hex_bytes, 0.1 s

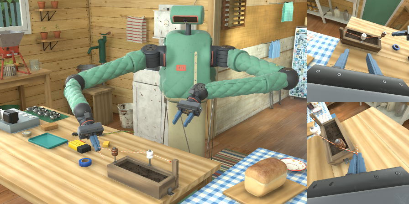R -255 687 1573, 41 62 -67, -86 1 -52, 1. L 122 595 1650, -50 53 -68, -80 0 60, 50. Camera 806, 0 29 96, 100 0 0

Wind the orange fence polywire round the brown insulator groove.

82684A87F8838007B1FFF7FF7FA7FE8008008008BA
